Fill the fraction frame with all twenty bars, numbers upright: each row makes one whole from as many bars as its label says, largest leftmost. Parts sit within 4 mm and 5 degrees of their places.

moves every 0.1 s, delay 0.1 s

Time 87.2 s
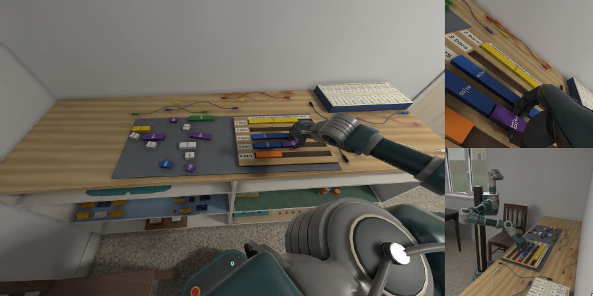C552 R572626355500600506496494600021t515528624i524564625m506564625r490543556l478542551e616562259 E468552

R494501499t500499500i500501500m500501500
Rt501498500i500502500m500502500
R499500500t501497501i500502500m500502500
R499498500t502495501i500504500m500504500
R499491500i500503500m500503500
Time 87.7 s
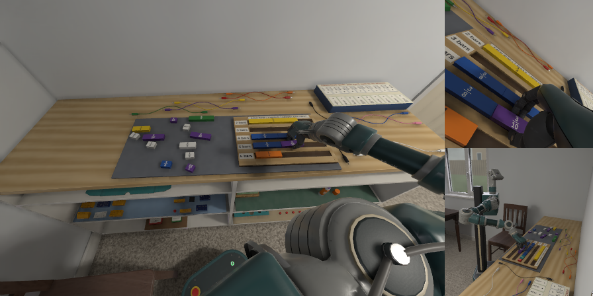C552 R570626355499600506496494600026t514525624i525567625m506567625r490543556l478542551e616562260 E468552

R499484500t501497500e500501497
R500487499t500500499i500501500r500498502l500499501e500500497
R499494499t500502500r500498506l501498505e500500499
Ri499501500r500500505l500499504
Rr500500503l501498504
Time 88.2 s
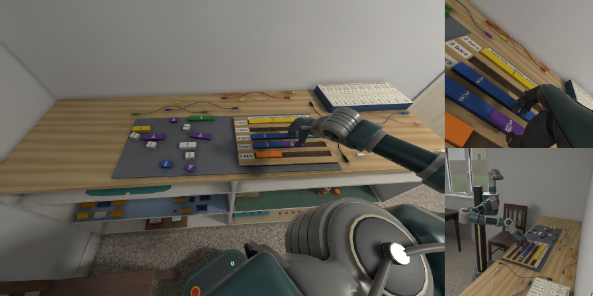C552 R570622355500600506496494600032t516523624i524570625m506570625r490541560l479540554e616562259 E468552

R497499500t499499500i499501500m500501500r500500502l501498503
R484496500i500501500r500500502l501499503
R468493500r500500502
R450494500r500500502e495503535
R438497500r500500502l500500502e491501549
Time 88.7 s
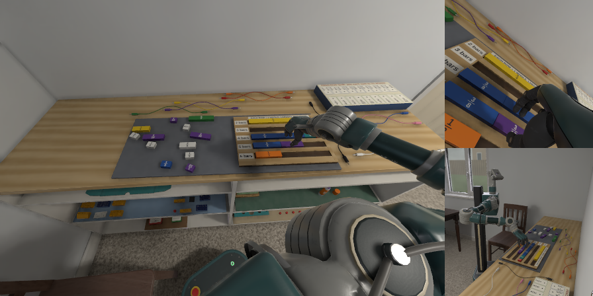C552 R562620355499600506496494600033t515522625i524571626m506571626r490541563l479539558e615562267 E468552

R431499500e486494561
R431499500r500499501e478488568
R431500499499500499500r500499501
R431499500
R431500499
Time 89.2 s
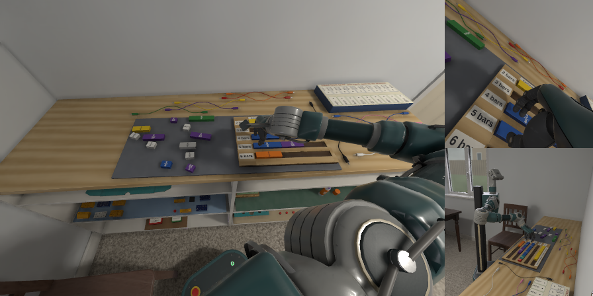C552 R528620356500600506496494600033t515522625i524571626m506571626r490540566l479539560e602556302 E468552

R431500499
R431500499
R431499499e432485550
R432499499
R433499499500500500500
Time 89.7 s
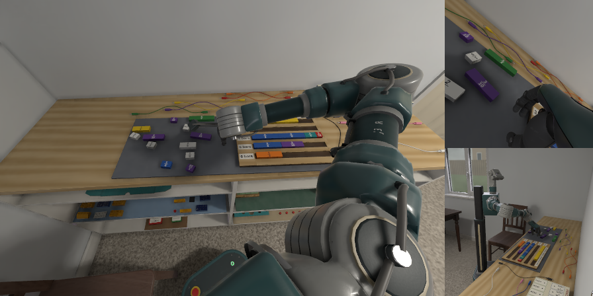C552 R493620356500600505496495600033t515522625i524571626m506571626r490540566l479539560e570548330 E468552

R438501499
R446502499
R461505499
R474506499
R488504499
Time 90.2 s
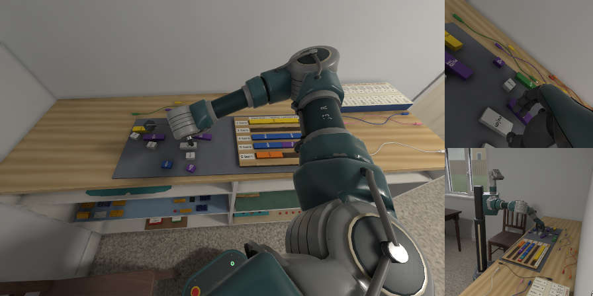C552 R467622356501600505496495600033t515522625i524571626m506571626r490540566l479539560e545549338 E468552

hold
hold
hold
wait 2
R500499498
hold
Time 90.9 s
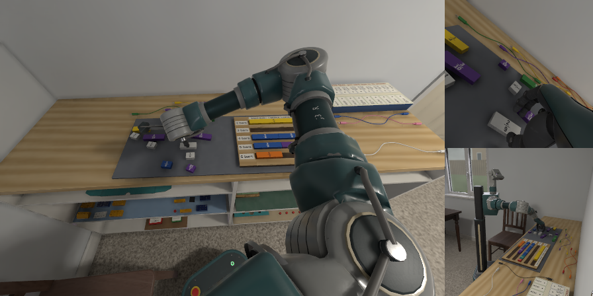C552 R465623356500600505496495600033t515522625i524571626m506571626r490540566l479539560e544549338 E468552

hold
hold
R500509498
R500517498
R500519498
R499512499t500504500i500497500m500497500
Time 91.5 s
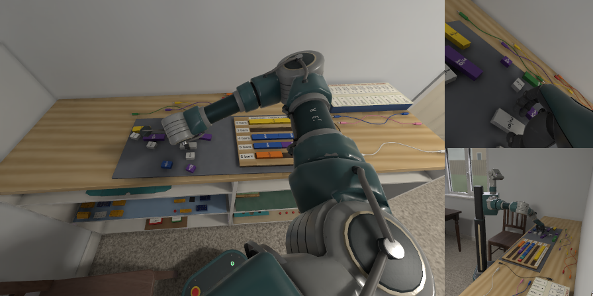C552 R465628356500600505496495600033t515522625i524571626m506571626r490540566l479539560e543552338 E468552

R500506499t500506500i500495500m500494500
Ri500495500
R500498499t500505500i500494500m500495500
Rt500505499i500498499m500498499l500500499
R500493499t501513496i499495498m499495497r500501498l500500498
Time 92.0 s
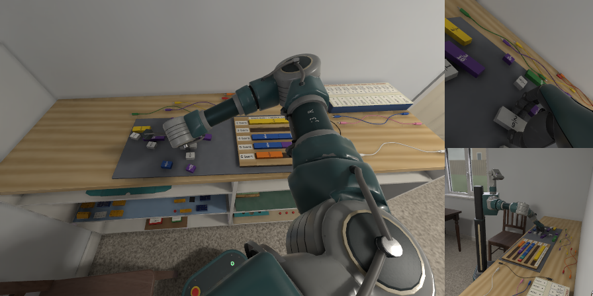C552 R465629356500600505496495600023t515527625i524565626m507565626r490540566l479539560e543552339 E468552

R500487499t502521493i499492497m499491496r500500497l501500497e501492499
R500479499t502520493i499491497r500500497e504486499
R500477498t502520493i499489497m500489496r500500497l501501497
R499482499t502519494r500500497
Rr500500497l500500498
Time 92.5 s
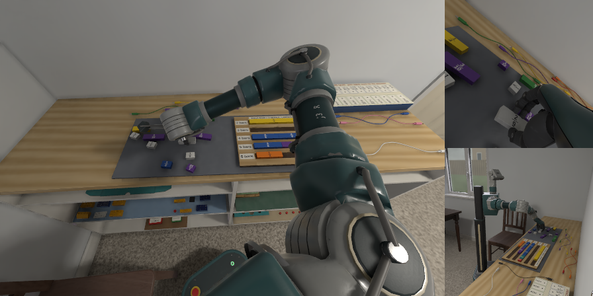C552 R465620356500600505496495600020t515529624i524565625m506565625r490540561l479540555e544547338 E468552

Rr500500497l500500498
hold
R502499499i498490497r500501497l500501498
R513497502
R526494505
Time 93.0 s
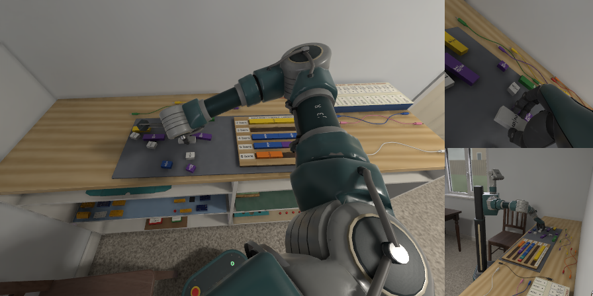C552 R467620356500600505496495600020t515529624i524565625m507565625r490541557l479540552e546547338 E468552

R542495507r499501499l500501499
R552496508
R557499506500499500500
R557499504r500501499l500501499
R557500501
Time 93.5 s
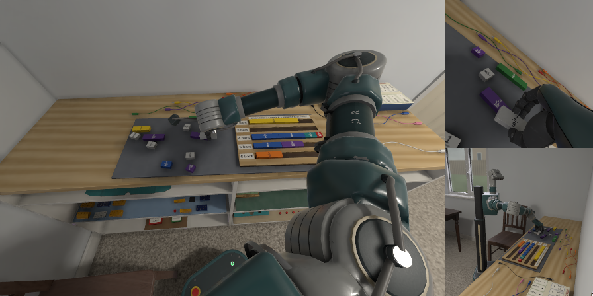C552 R492619360500600505495495600020t515529624i524565625m507565625r490542556l478541551e573548328 E468552

R557499499
R557499496
R558499494
R558500491
R557500488501499500500
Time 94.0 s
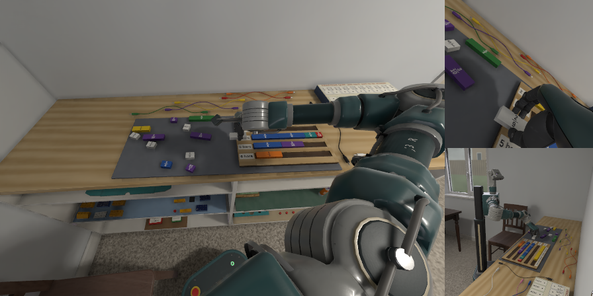C552 R522619358500600505495495600020t515529624i524565625m507565625r490542556l478542551e600555305 E468552

R557499485e540520429
R558499483e533520425
R558499481e525518423
R557501479500500500500e517512424
R552503478e510505430
